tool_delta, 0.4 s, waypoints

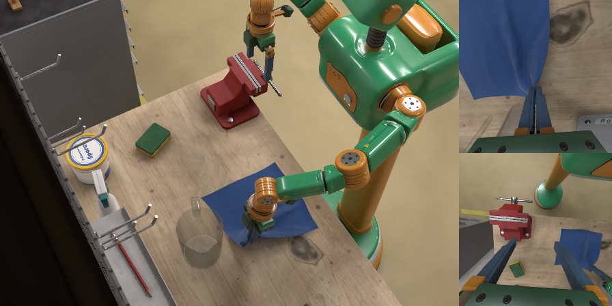R 73 1330 1132, 0 100 0, 49 0 -87, 80. L 53 1542 729, -12 99 -4, 48 3 -88, 2. Camera 1602, 0 84 54, 100 0 0

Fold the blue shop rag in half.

R499500500 L498437464505496499498
